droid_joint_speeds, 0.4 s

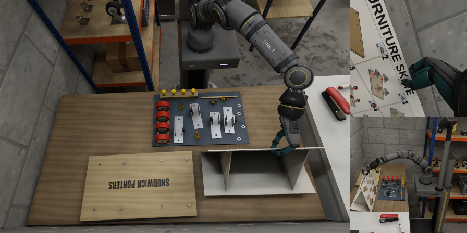R joints -12 44 22 57 -59 49 33, 671 177 282, 22 -35 -91, 97 20 16, 0, tips 13 33 104, 20 45 105, 6 44 105. Torso joints 587. Base. Camera 850 -97 890, -44 -4 -90, 1 100 -5

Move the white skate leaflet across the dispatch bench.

[0.07, 0.19, -0.01, -0.16, -0.05, -0.37, -0.08, 1.00, 0.000, 0.000, 0.000, 0.000, 0.000, 0.000, 0.000, 0.000, 0.000, 0.000, 0.000, 0.000, 0.000]
